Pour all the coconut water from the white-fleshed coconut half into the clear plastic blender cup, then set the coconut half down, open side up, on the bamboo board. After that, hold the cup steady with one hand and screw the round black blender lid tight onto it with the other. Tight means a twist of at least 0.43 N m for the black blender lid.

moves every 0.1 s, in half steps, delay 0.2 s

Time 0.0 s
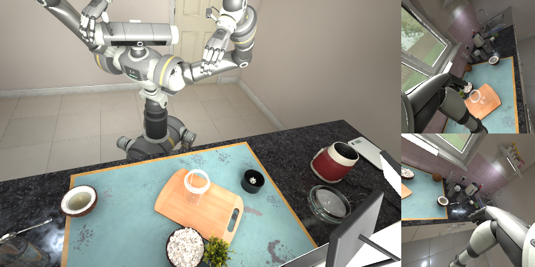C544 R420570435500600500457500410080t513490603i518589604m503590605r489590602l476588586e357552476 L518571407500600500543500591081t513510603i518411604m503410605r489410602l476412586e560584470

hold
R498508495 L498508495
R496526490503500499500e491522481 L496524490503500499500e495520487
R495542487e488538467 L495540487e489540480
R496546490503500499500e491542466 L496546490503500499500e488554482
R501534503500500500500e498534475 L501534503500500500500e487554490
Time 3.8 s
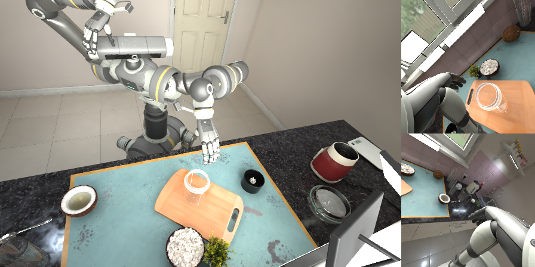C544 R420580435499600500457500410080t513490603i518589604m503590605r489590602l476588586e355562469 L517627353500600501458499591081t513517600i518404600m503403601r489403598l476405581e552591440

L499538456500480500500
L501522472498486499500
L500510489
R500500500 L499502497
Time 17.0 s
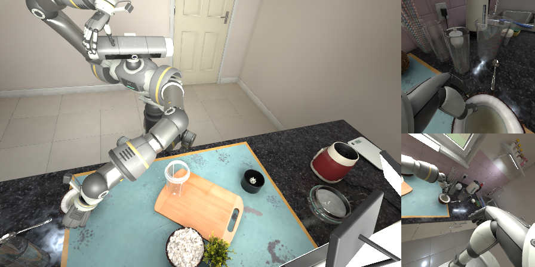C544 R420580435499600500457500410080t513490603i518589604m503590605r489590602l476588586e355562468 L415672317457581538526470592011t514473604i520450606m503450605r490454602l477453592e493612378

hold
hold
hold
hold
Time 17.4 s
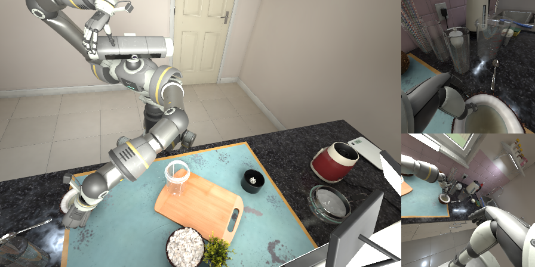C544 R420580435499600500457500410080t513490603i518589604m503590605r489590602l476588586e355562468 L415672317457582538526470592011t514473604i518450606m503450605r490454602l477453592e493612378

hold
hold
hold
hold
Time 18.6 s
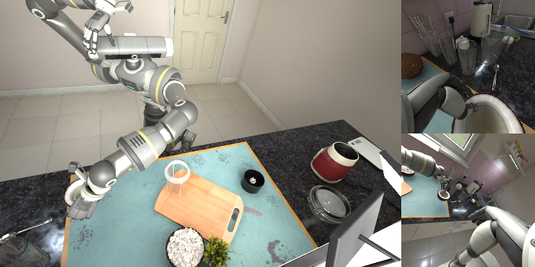C544 R420580435499600500457500410080t513490603i518589604m503590605r489590602l476588586e355562468 L426656319455581536522471593011t514473604i518450606m503449605r490454602l477453592e506603384

L574434521502492501500
L576436521502490501500
L580440521501490498500
L584448523502490496500
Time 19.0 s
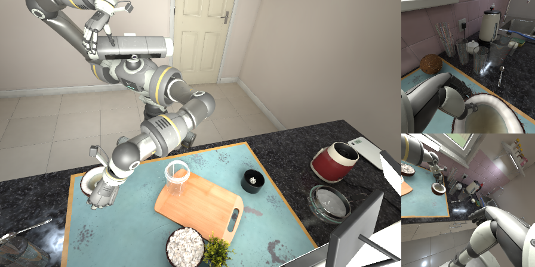C544 R420580435499600500457500410080t513490603i518589604m503590605r489590602l476588586e355562468 L440644323453581534516471594011t514473604i518450606m503449605r490454602l477453592e517599390

L587458524502490496500
L591466526502490496500
L593476527502490496500
L595484527502490496500
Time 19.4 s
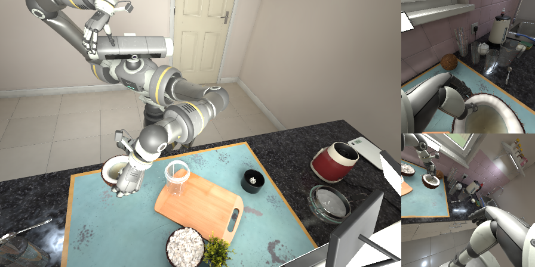C544 R420580435500600500457500410080t513490603i518589604m503590605r489590602l476588586e355562468 L461633328451582529507470595011t514473604i518450606m503449605r490454602l477453592e534600402

L596492526501488494500
L596498526501488492500
L595500527501490492500
L597498528502490494500
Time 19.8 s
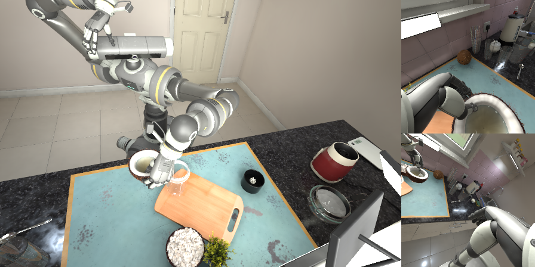C544 R420580435499600500457500410080t513490603i518589604m503590605r489590602l476588586e355562468 L479630332451584525499471596011t514473604i518450606m503449605r490454602l477453592e543606408

L597498526502488494500
L595498527501488494500t503465482
L587500524501490494500
L578500522501492494500
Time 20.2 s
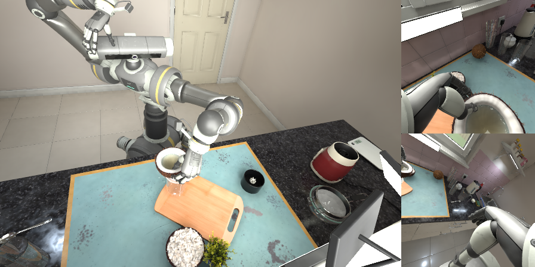C544 R420580435499600500457500410080t513490603i518589604m503590605r489590602l476588586e355562468 L500630338453586521489471595011t514473604i518450606m503449605r490454602l477453592e551619415

L562498518502494494500
L545496513502494496500
L524496506
hold
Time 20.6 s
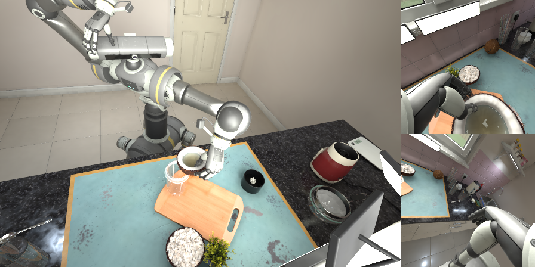C544 R420580435499600500457500410080t513490603i518589604m503590605r489590602l476588586e355562468 L517631342455588518482471594011t513473604i518450606m503449605r490454602l477453592e553630418

hold
hold
hold
hold
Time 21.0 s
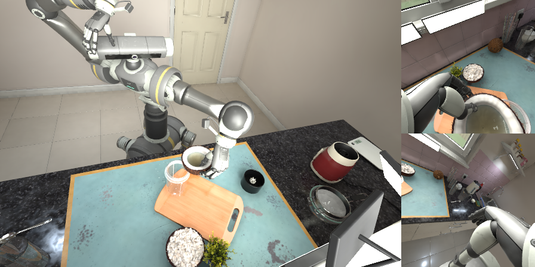C544 R420580435499600500457500410080t513490603i518589604m503590605r489590602l476588586e355562468 L520630342456588517480472594011t513473604i518450606m503449605r490454602l477453592e554632419

hold
hold
hold
hold
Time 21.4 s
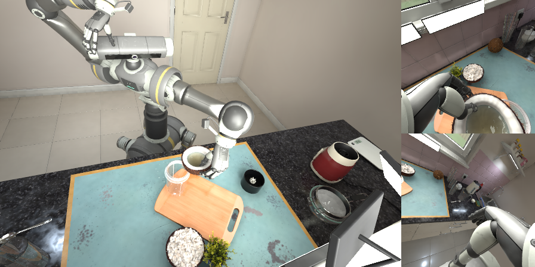C544 R420580435499600500457500410080t513490603i518589604m503590605r489590602l476588586e355562468 L520630342456588517480472594011t513473604i518450606m503449605r490454602l477453592e554632419

hold
hold
hold
hold
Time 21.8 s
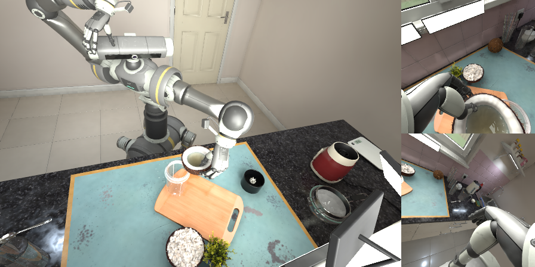C544 R420580435499600500457500410080t513490603i518589604m503590605r489590602l476588586e355562468 L520630342456588517480472594011t513473604i518450606m503449605r490454602l477453592e554632419

hold
hold
L500498500505500493500
L498496499506500485500
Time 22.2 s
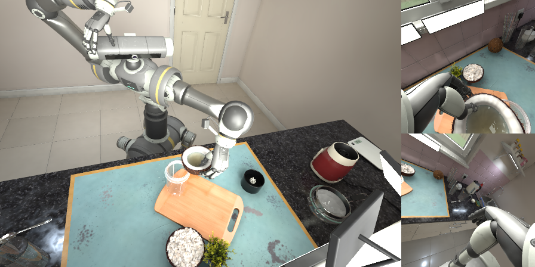C544 R420580435499600500457500410080t513490603i518589604m503590605r489590602l476588586e355562468 L520630342456588517480472594011t513473604i518450606m503449605r490454602l477453592e554632419

L496496498507498479500
L496496500508498477500
L494494499507500475500
L494494499505500474500
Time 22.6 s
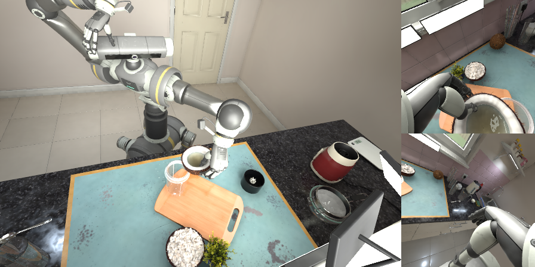C544 R420580435499600500457500410080t513490603i518589604m503590605r489590602l476588586e355562468 L520630342464591520477471593011t513473604i518450606m503449605r490454602l477453592e553627418

L494494499505500474500
L492496499504500476500
L492496499502500475500
L491496501503500473500
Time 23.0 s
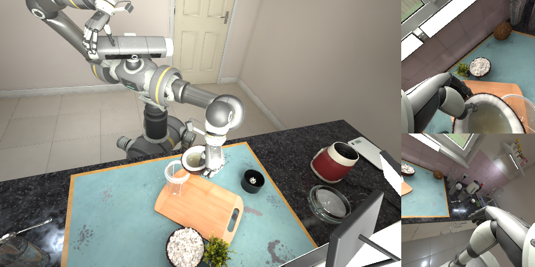C544 R420580435499600500457500410080t513490603i518589604m503590605r489590602l476588586e355562468 L519630342483596523471473592011t513473604i518450606m503449605r490455602l477453592e552619416

L489494500505500474500
L489494500504500476500t502466482i498522490
L487496499504500476500e485478485
L487496499505500474500e483478484
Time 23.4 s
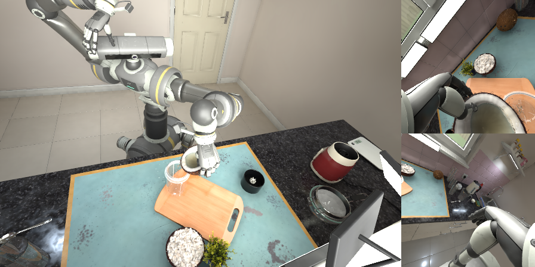C544 R420580435499600500457500410080t513490603i518589604m503590605r489590602l476588586e355562468 L518629342502597524466478592011t514473604i518450606m503450605r490455602l477453592e549612415

L487498499505500474500e481468488
L487496499502500475500e481466490
L487496499502500475500i498523489e479466489
L485498500505500474500e474460489
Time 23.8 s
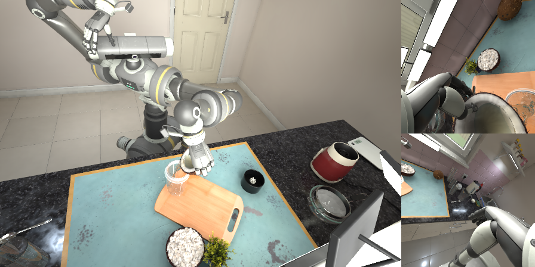C544 R420580435499600500457500410080t513490603i518589604m503590605r489590602l476588586e355562468 L516629342523594526462484591011t513473604i519450606m503450605r490455602l477453592e544605411

L483498499505500474500e471452492
L483498499503500473500e466448492
L483498499504500471500e460444492
L481500498504500469500e451444488
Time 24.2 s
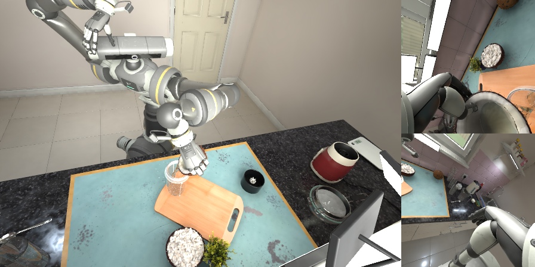C544 R420580435499600500457500410080t513490603i518589604m503590605r489590602l476588586e355562468 L513629342541587528460490591011t514473604i516449606m503451605r490457601l477453592e538595409

L477502497504500465500e447452482
L476504496505500463500i501523489r500501500e447464477
L477502499504500465500e442470473
L477502499504500465500
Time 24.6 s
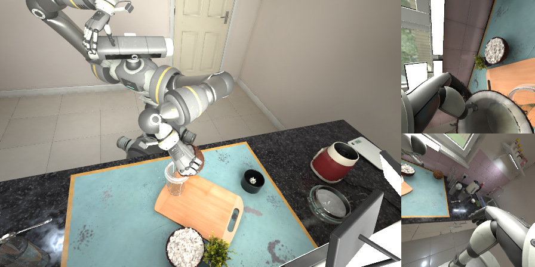C544 R419580435499600500457500410080t513490603i518589604m503590605r489590602l476588586e355562468 L509629341561574529458499591011t515473604i516449606m503451605r490458601l477453592e527585405

L475504498504500465500t499466482m501509495r500499500
L477504499505500463500
L479504498506500466500t497467483r499500500
L481502498504500469500r500502499
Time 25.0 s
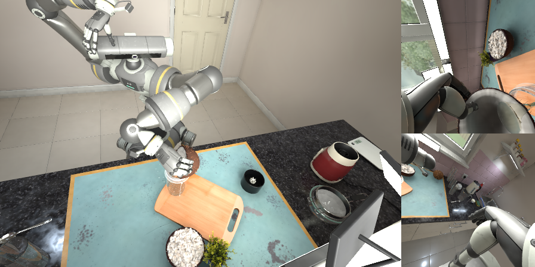C544 R420580435499600500457500410080t513490603i518589604m503590605r489590602l476588586e355562468 L505629341578554531459508591010t516472604i515448606m503451604r490458601l477453592e514581400

L485502500504500476500
L489502500503500484500r501500500
L494500498501500492500
L498500499t496467483r500501500
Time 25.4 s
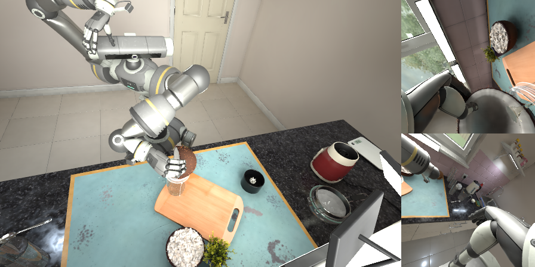C544 R420580435499600500457500410080t513490603i518589604m503590605r489590602l476588586e355562468 L501629341588535532461514591010t515472604i515449606m503451604r490459600l477453592e505580396

hold
hold
Lr500499500
hold
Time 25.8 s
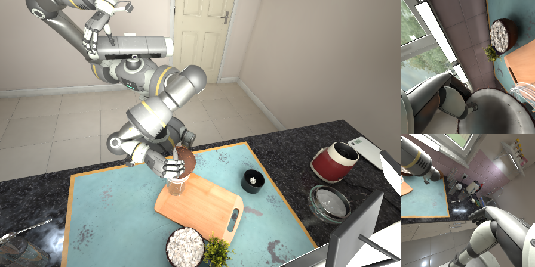C544 R420580435499600500457500410080t513490603i518589604m503590605r489590602l476588586e355562468 L501629341589533532462515591010t515472604i515449606m503451604r490459601l477453592e505580396

hold
Lt495468483m501509496r500502499
hold
hold
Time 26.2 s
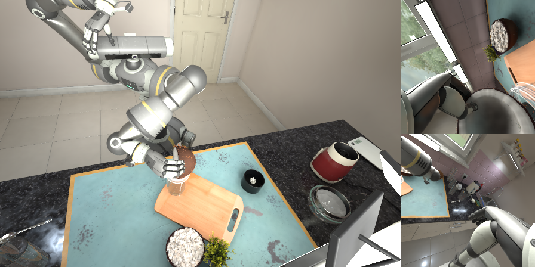C544 R420580435499600500457500410080t513490603i518589604m503590605r489590602l476588586e355562468 L501629341589534532462515591010t515472604i515449606m503451604r490458601l477453592e505580396

hold
hold
hold
hold
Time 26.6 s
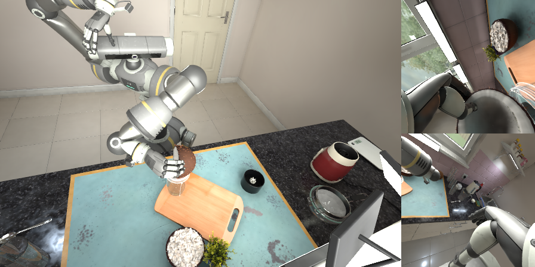C544 R420580435499600500457500410080t513490603i518589604m503590605r489590602l476588586e355562468 L501629341589534532462515591011t514472604i515449606m504450605r490458601l477453592e505580396

hold
Lt495468483i501524488
hold
L502498501501500503500
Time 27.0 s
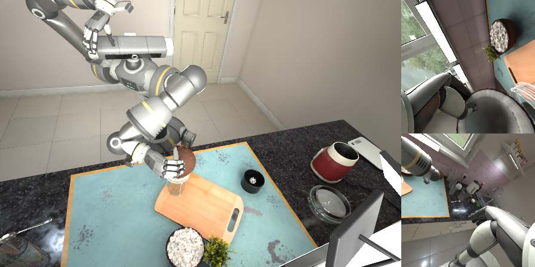C544 R420580435499600500457500410080t513490603i518589604m503590605r489590602l476588586e355562468 L501629341589534532462515591011t514472604i515449606m504450605r490458601l477453592e505580396

L506496501501500509500i498522489m500509495r501504498
L512492503498500519500
L516490503497500527500
L521490502497500532500
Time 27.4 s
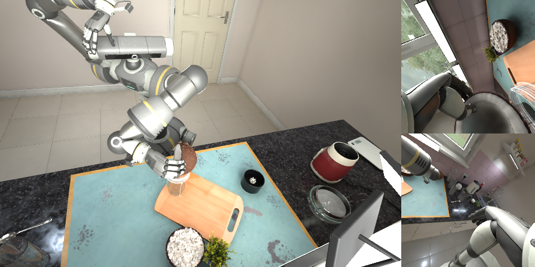C544 R420580435499600500457500410080t513490603i518589604m503590605r489590602l476588586e355562468 L502629341587538532461513591011t510473604i519451605m504450605r490455602l477453592e508580397

L521490502497500533500t500467484i497520491r501507497
L523490503496500535500
L523490503498500536500e550504535
L523490503498500536500t501466483m500508496e543500536
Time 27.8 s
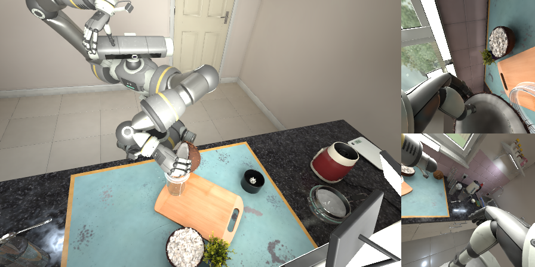C544 R420580435499600500457500410080t513490603i518589604m503590605r489590602l476588586e355562468 L505628341577556531459507591011t510474604i519451605m504450605r490455602l477453592e517581401

L521492502496500535500e546512530
L525494502494498534500t502465482i496518491r501507496e553526529
L535496500492494534500
L544498499487490531500
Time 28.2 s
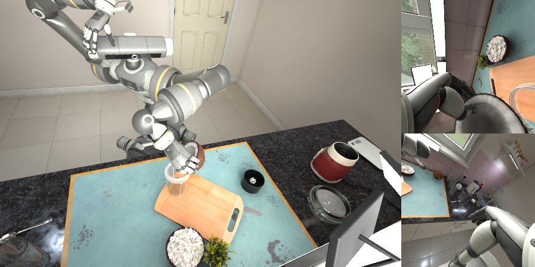C544 R420580435499600500457500410080t513490603i518589604m503590605r489590602l476588586e355562468 L510627342559575529458498591011t510474604i520452605m503451604r490454602l477453592e528583408

L550500500483484525500t503465482r500506497
L556502500480480522500
L557504498481478520500
L557506498481478520500t504465482m501507497
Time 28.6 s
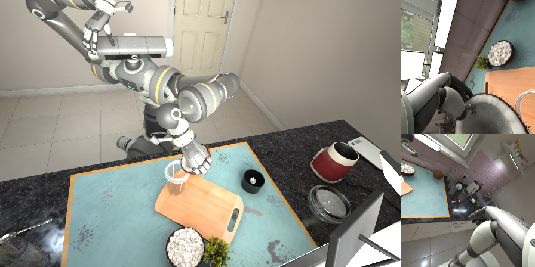C544 R420580435499600500457500410080t513490603i518589604m503590605r489590602l476588586e355562468 L518627341538589524452496588011t510474604i518452605m503451604r490455601l477453592e540592414

L557504498479478519500
L557504498479478519500
L559504499479478519500
L557506498479480519500t505465482r501506497
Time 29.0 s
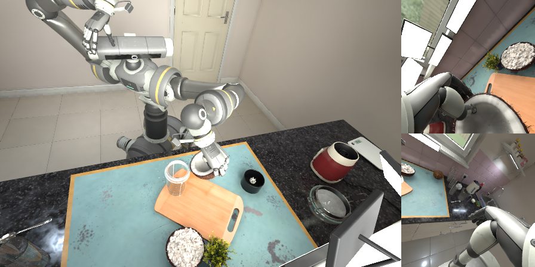C544 R420580435499600500457500410080t513490603i518589604m503590605r489590602l476588586e355562468 L532629340518598513437501578011t510474604i518452605m504451604r489455601l477453592e551609419

L555506499479480519500e502628479
L555506499479478519500e486624472
L556508500481478520500e484592482
L556508502481478518500
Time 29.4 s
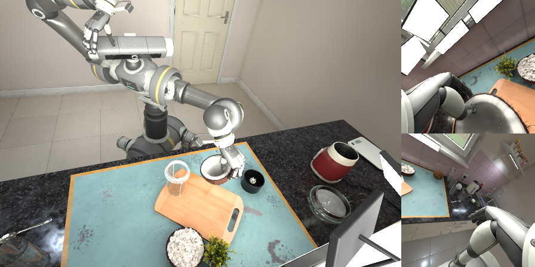C544 R420580435499600500457500410080t513490603i518589604m503590605r489590602l476588586e355562469 L543630339501600498426502567011t511474604i518452605m504451604r489456601l477453592e551635415

L556510502481476518500
L551518502481476520500t506464482
L542528505483474519500
L529538508488472519500
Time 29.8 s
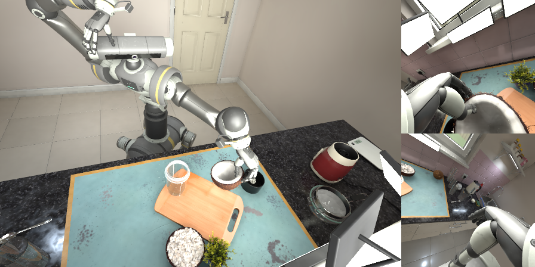C544 R420580435499600500457500410080t513490603i518589604m503590605r489590602l476588586e355562468 L555633338488598482415499553011t511475604i518452605m504451604r489456601l477453592e548648414

L519546510490470519500
L514552513491470520500
L514556513494470519500
L512556512494470519500
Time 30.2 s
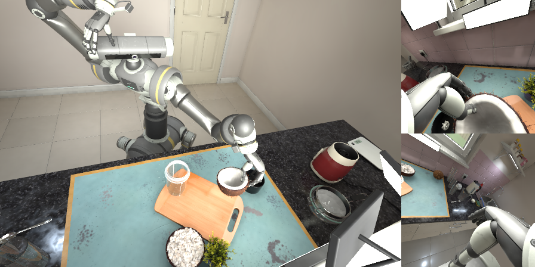C544 R420580435499600500457500410080t513490603i518589604m503590605r489590602l476588586e355562468 L560640339479593471408491537011t511475605i518452605m504451604r489456601l477453592e545657414

L512556514492470518500
L510552513492472518500
L511548511492474518500t507464482i498519491m500506498r501506497
L509540508496478516500
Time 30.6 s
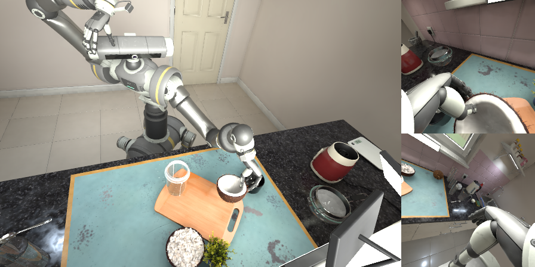C544 R420580435499600500457500410080t513490603i518589604m503590605r489590602l476588586e355562468 L563653341474588460404479516011t511475605i518452605m504451604r489456601l477453592e541668416

L506530507497482512500
L500500500500500500500
hold
hold
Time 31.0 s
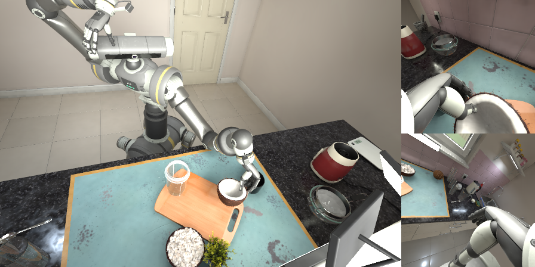C544 R420580435499600500457500410080t513490603i518589604m503590605r489590602l476588586e355562468 L564658342472585454404472506011t512474605i519451605m504451604r489456600l477453592e538673416

Lt507464481i498520490
hold
L500494500
L502488501
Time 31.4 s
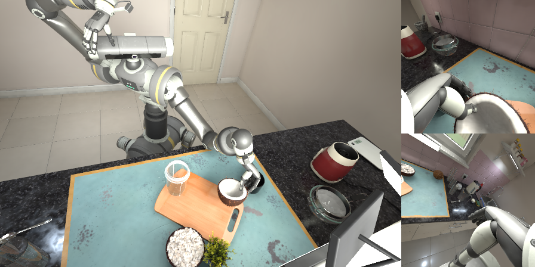C544 R419580435500600500457500410080t513490603i518589604m503590605r489590602l476588586e355562468 L564658343473584454404473506011t512474605i518451605m504451604r490457600l477453592e538673417

L502480501
L499480502
hold
hold
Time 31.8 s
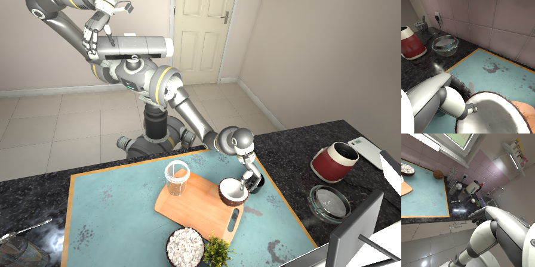C544 R420580435499600500457500410080t513490603i518589604m503590605r489590602l476588586e355562468 L565656343473585454404472506011t513474605i517450605m503451604r490458600l477453592e538671416

hold
L500500500
L499498502
hold
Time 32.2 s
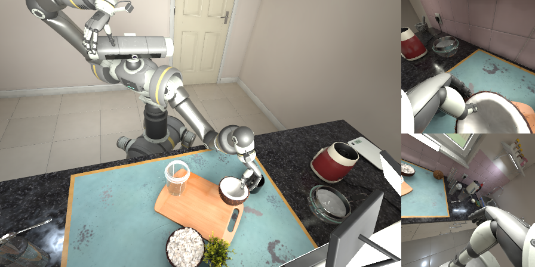C544 R420580435499600500457500410080t513490603i518589604m503590605r489590602l476588586e355562468 L565655343473585454404472506011t514474605i517450605m503451604r490458600l477453592e538671416

L500498500
hold
Lt504465482r501503499
hold
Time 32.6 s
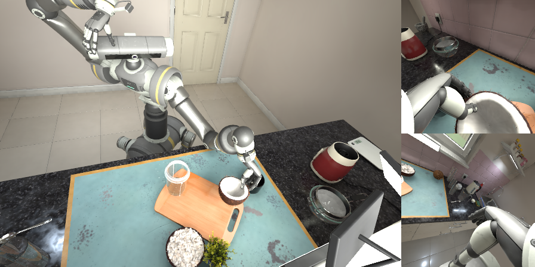C544 R420580435499600500457500410080t513490603i518589604m503590605r489590602l476588586e355562468 L564655343473585454404472506011t514474605i517450605m503451604r490458600l477453592e538671415

hold
hold
hold
hold
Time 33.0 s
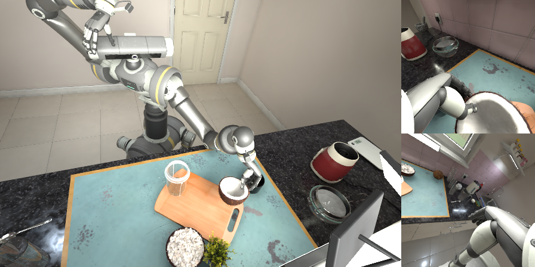C544 R420580435499600500457500410080t513490603i518589604m503590605r489590602l476588586e355562468 L564655343473585454404472506011t513474604i517450605m503451604r490457600l477453592e538671415

hold
hold
hold
hold
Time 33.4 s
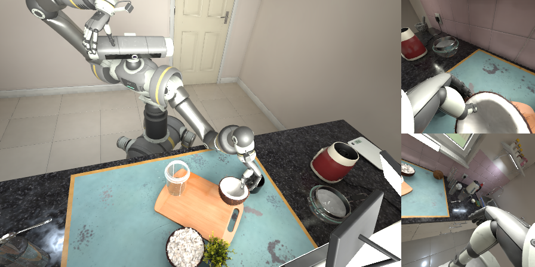C544 R420580435499600500457500410080t513490603i518589604m503590605r489590602l476588586e355562468 L564655343473584454404472506011t513474604i517450605m503451604r490457600l477453592e538671416

Le511496511
Le525486524
Le534478532
L501498503e535474535
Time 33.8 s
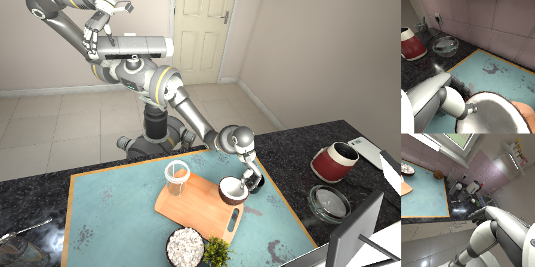C544 R420580435499600500457500410080t513490603i518589604m503590605r489590602l476588586e355562468 L564655343473585454404472506011t513474604i517450605m503451604r490457600l477453592e541670418

Le533472534
Le532470531
Le531468530
Le528468527
